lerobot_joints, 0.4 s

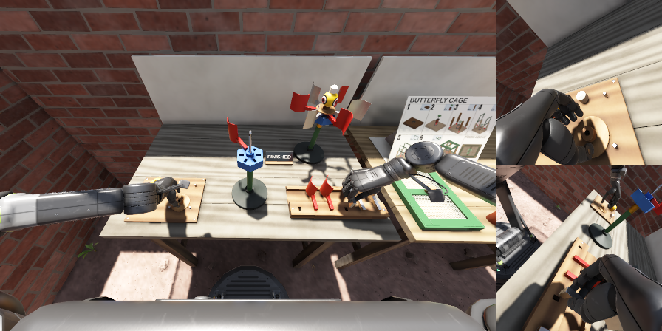R joints 62 79 -78 96 121 -67 -85, 355 -368 93, 0 0 -100, 1 100 0, 6, tips 17 34 124, 23 55 126, 4 54 125, -12 52 121, -27 51 109. L joints 76 67 -110 129 24 -68 104, 379 269 55, 3 -8 -100, -94 -33 0, 46, tips 15 -16 124, 21 -77 125, 4 -77 126, -12 -78 122, -28 -80 109. Torso joints 375. Base. Head 0 50. Camera 69 -1 612, 64 0 -77, 0 -100 0
{"right_j1.pos": 61.7, "right_j2.pos": 79.1, "right_j3.pos": -77.9, "right_j4.pos": 96.3, "right_j5.pos": 121.0, "right_j6.pos": -66.7, "right_j7.pos": -84.7, "right_grip.pos": 6, "right_thumb_x.pos": 17.0, "right_thumb_y.pos": 33.7, "right_thumb_z.pos": 124.4, "right_index_x.pos": 23.3, "right_index_y.pos": 55.1, "right_index_z.pos": 126.2, "right_middle_x.pos": 4.3, "right_middle_y.pos": 53.8, "right_middle_z.pos": 124.7, "right_ring_x.pos": -12.4, "right_ring_y.pos": 52.0, "right_ring_z.pos": 121.2, "right_little_x.pos": -26.9, "right_little_y.pos": 51.2, "right_little_z.pos": 108.6, "left_j1.pos": 76.5, "left_j2.pos": 67.3, "left_j3.pos": -110.2, "left_j4.pos": 129.4, "left_j5.pos": 23.6, "left_j6.pos": -67.7, "left_j7.pos": 104.4, "left_grip.pos": 48, "left_thumb_x.pos": 15.0, "left_thumb_y.pos": -16.5, "left_thumb_z.pos": 124.1, "left_index_x.pos": 20.6, "left_index_y.pos": -77.4, "left_index_z.pos": 125.1, "left_middle_x.pos": 4.2, "left_middle_y.pos": -77.4, "left_middle_z.pos": 125.6, "left_ring_x.pos": -12.1, "left_ring_y.pos": -77.8, "left_ring_z.pos": 122.0, "left_little_x.pos": -27.9, "left_little_y.pos": -80.2, "left_little_z.pos": 108.8, "t1.pos": 374.5, "forward.pos": 0.0, "left.pos": 0.0, "turn_left.pos": 0.0, "pan.pos": 0.0, "tilt.pos": 49.9}

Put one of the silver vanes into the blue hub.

{"right_j1.pos": 71.9, "right_j2.pos": 75.1, "right_j3.pos": -73.7, "right_j4.pos": 105.8, "right_j5.pos": 117.6, "right_j6.pos": -70.3, "right_j7.pos": -62.2, "right_grip.pos": 0, "right_thumb_x.pos": 18.9, "right_thumb_y.pos": 68.7, "right_thumb_z.pos": 107.4, "right_index_x.pos": 18.8, "right_index_y.pos": 33.2, "right_index_z.pos": 116.0, "right_middle_x.pos": 4.9, "right_middle_y.pos": 45.4, "right_middle_z.pos": 120.1, "right_ring_x.pos": -11.4, "right_ring_y.pos": 48.0, "right_ring_z.pos": 119.9, "right_little_x.pos": -27.7, "right_little_y.pos": 50.0, "right_little_z.pos": 108.2, "left_j1.pos": 76.4, "left_j2.pos": 67.3, "left_j3.pos": -110.2, "left_j4.pos": 129.4, "left_j5.pos": 23.5, "left_j6.pos": -67.7, "left_j7.pos": 104.4, "left_grip.pos": 48, "left_thumb_x.pos": 15.1, "left_thumb_y.pos": -16.2, "left_thumb_z.pos": 124.2, "left_index_x.pos": 20.6, "left_index_y.pos": -77.6, "left_index_z.pos": 125.2, "left_middle_x.pos": 3.4, "left_middle_y.pos": -77.2, "left_middle_z.pos": 124.9, "left_ring_x.pos": -12.1, "left_ring_y.pos": -77.6, "left_ring_z.pos": 122.0, "left_little_x.pos": -27.9, "left_little_y.pos": -80.2, "left_little_z.pos": 108.8, "t1.pos": 374.6, "forward.pos": 0.0, "left.pos": 0.1, "turn_left.pos": 0.0, "pan.pos": 0.0, "tilt.pos": 49.9}
